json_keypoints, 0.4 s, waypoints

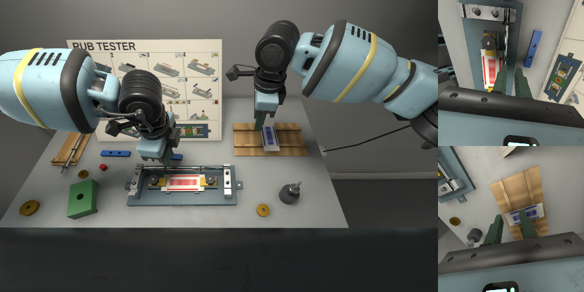R 521 -111 123, 0 0 -100, 99 -11 0, 33. L 422 139 86, 0 1 -100, 99 -13 0, 16. Base. Head 0 56. Camera 170 0 513, 56 0 -83, 0 -100 0
{"right": {"points": [520.8, -110.8, 242.8, 494.6, -108.1, 122.8, 546.9, -113.9, 122.8]}, "left": {"points": [421.7, 137.4, 205.9, 439.6, 136.2, 85.9, 403.9, 141.0, 85.9]}, "base": [0.0, 0.0, 0.000], "head": [0.001, 0.976]}

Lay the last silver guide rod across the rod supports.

{"right": {"points": [519.3, -110.3, 243.0, 493.6, -107.6, 122.9, 546.0, -113.5, 123.1]}, "left": {"points": [449.2, 206.3, 210.9, 468.3, 202.0, 90.7, 430.2, 219.9, 91.3]}, "base": [0.0, 0.6, 0.001], "head": [0.000, 0.975]}
